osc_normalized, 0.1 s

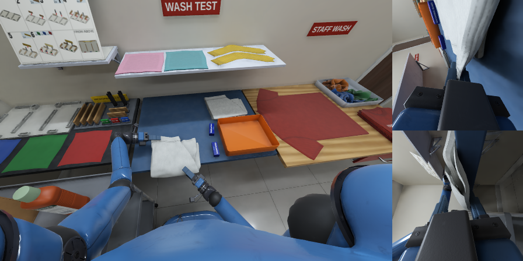R 396 24 788, 73 67 14, 19 0 -98, 51. L 607 182 839, 19 -89 -41, 31 45 -84, 9. Base. Head -6 52. Camera 105 -8 1532, 61 -7 -79, -11 -99 0

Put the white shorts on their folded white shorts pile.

[0.000, 0.000, 0.000, 0.002, 0.013, 0.000, 0.04, 0.000, 0.000, 0.000, 0.000, 0.000, 0.000, 0.89, 0.000, 0.000, 0.000, 0.000, 0.000]
